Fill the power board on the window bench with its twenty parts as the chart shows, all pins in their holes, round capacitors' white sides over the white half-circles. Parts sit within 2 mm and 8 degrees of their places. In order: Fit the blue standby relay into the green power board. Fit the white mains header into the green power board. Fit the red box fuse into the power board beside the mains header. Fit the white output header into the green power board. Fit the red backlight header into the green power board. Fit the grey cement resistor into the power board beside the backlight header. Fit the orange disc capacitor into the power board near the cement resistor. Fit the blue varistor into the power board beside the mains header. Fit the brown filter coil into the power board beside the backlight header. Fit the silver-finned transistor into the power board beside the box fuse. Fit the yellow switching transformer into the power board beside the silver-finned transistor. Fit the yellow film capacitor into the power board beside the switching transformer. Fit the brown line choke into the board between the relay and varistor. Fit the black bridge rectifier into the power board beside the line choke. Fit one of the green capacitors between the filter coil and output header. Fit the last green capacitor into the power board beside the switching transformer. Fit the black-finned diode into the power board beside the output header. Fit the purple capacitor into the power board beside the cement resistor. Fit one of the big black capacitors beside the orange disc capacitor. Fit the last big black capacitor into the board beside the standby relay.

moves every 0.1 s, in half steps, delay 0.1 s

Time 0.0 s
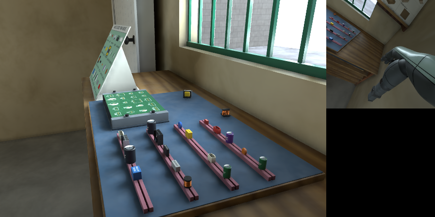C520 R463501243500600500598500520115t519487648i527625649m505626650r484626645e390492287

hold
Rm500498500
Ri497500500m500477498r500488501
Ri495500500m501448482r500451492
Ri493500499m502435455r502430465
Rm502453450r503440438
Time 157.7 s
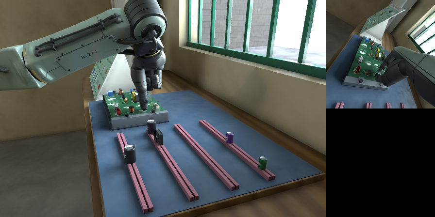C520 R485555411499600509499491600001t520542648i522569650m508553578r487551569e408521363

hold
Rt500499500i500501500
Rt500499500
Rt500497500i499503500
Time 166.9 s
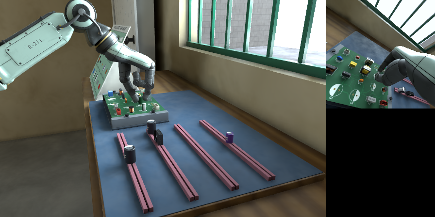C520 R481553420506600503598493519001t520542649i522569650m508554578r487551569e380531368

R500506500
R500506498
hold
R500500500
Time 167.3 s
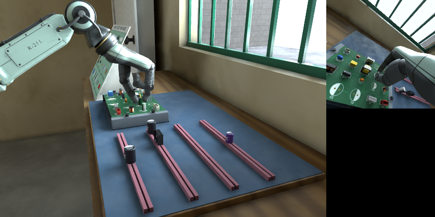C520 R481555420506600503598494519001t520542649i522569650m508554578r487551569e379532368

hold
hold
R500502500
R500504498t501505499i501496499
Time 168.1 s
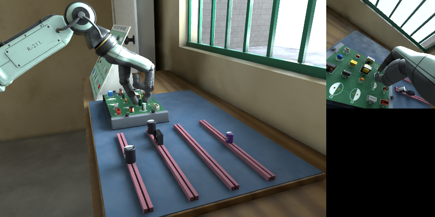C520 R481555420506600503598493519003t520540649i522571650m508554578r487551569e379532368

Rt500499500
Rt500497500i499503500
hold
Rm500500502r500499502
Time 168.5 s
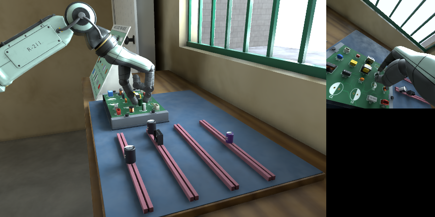C520 R481555420506600503598493519006t519538649i521573650m508554578r487551569e379532368

Rr500498506
Ri500501500m500497506r500498507
Ri500501500m500499505r500499507
Rr500500505
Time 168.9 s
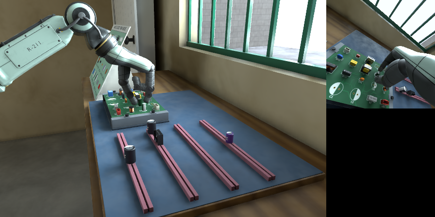C520 R481555420506600503598493519006t519537649i521575650m508551583r487548576e379532368

Rm500500503
Rm500500503r500500502
hold
Rm500500503
R500496500m500500503
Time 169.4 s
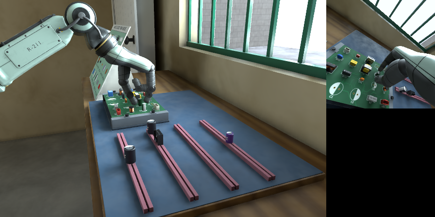C520 R481555420506600503598493519007t519537649i521575650m508552587r487548580e379532368

R503482494
R506470485t500498500i499502500m500501501
R512470457500498500500t500496500i499504500
R520478432
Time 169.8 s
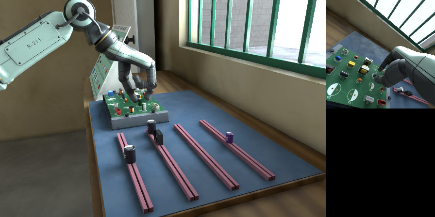C520 R482551417506600503598493519008t519537649i521576650m508552589r487548580e381531367

R526486415500498500500
R529494409
R529498407498498500500
R529500407498496500500
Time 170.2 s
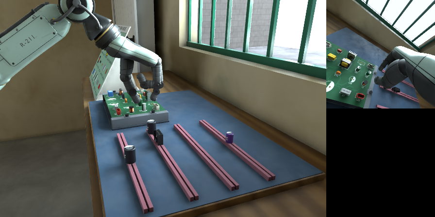C520 R488548399506600503598493521013t519534649i520579650m508553589r487548580e382532362

R529502411
R526506415
R523510426498500500500
R518516442
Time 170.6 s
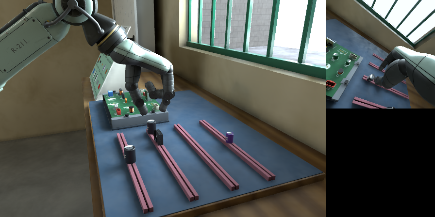C520 R494549379506600503597493522013t519533649i520579650m508553589r487548580e385531358

R511522465498498498500
R504522484
R501514496
hold
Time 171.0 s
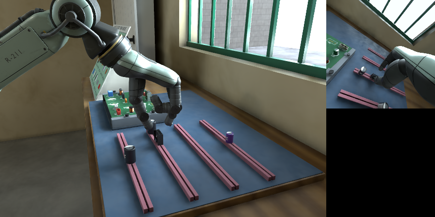C520 R496553373507600503597493524013t519533649i520579650m508553589r487548580e384531357

R500502500
hold
Rt500501500
R498506500
R498514498i500499500
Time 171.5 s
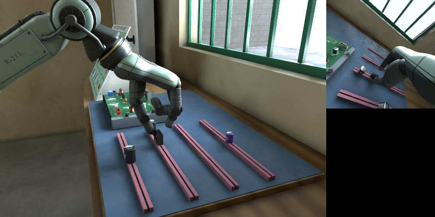C520 R496554373507600502597493524013t519534649i520579650m508553589r487548580e384531357

R500520498t500504499i500497499r500500499
R500520500500502500500t500502500i500499500r500500501
R500514500t500503500i500497500r500500501
R500508500500500500500t500502500i500499500r500500499
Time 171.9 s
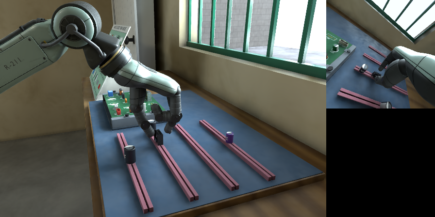C520 R496558372507600502597493523009t519536648i521577650m508553589r487548580e382532357

R500504500t500501500i500500501r500500499
Ri500501500
Rt500503499i500497499m500500499
Rt500501500i500497500m500500501r500500501
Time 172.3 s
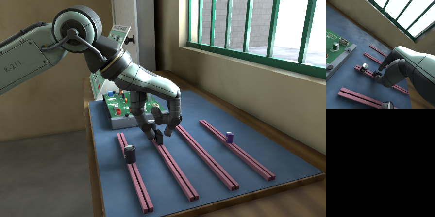C520 R496559372507600502597493523008t519538649i521576650m508553589r487548579e382532356

Rt500504500i500496500
Rm500500501
Rt500504500i501495500
Rt500504500
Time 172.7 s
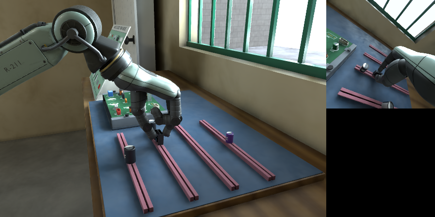C520 R496559372507600502597493523002t520541649i521572650m508553590r487548580e382532356

Rt500501500i500499500
Rt500504498i500497498m500500498r500500498
Rt501506498i501495498m500499496r500500496
Rt501507498i501494498
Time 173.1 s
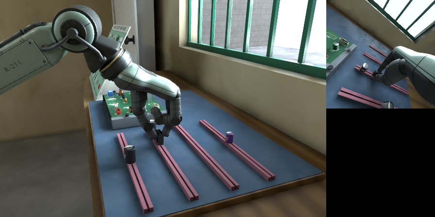C520 R496559372507600502597493523001t520542648i521571650m508553589r487548579e382532356

Rm500500496r500500496
Rm500500496r500500497
Rm500500496r500500497
Rm500500496r500500497
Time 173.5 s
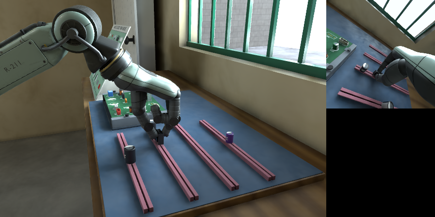C520 R496559372507600502597493523000t520543648i521571650m508552584r487548574e382532356

hold
Rm500500497r500501497
R500496500
R500478502m500501497r500501498
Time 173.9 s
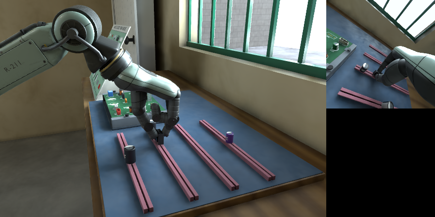C520 R496559372507600502597493523000t520543648i521571650m508552580r487549571e382532356

R499456510r500502499
R495442534
R492440559502500498500
R490456583
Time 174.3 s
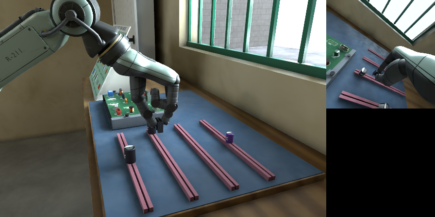C520 R495549377507600502597492523000t520543648i521571650m508553578r487551569e385531358

R488478601502500498500
R485492607503500496500
R485498607
R485502605503500496500
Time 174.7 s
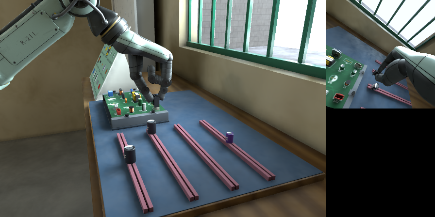C520 R492544399510599504597490523000t520543648i521571650m508553578r487551569e386530365

R488506601503498496500
R490516587503498496500
R490524567
R493530537502500498500
